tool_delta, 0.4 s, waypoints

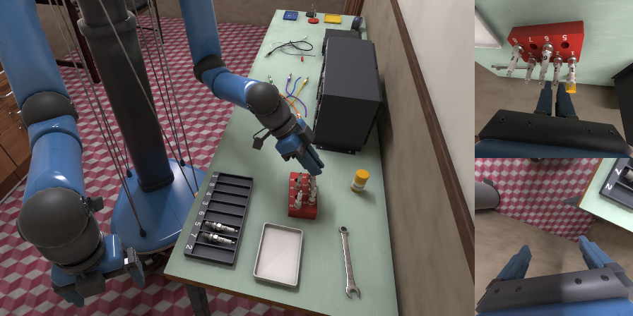R -231 544 210, 0 100 0, 95 0 33, 94. L 193 558 510, 62 73 -29, 43 -1 90, 13. Camera 662, -1 72 70, 100 1 0

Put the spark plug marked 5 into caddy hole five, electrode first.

R500500500 L492485476500504498500
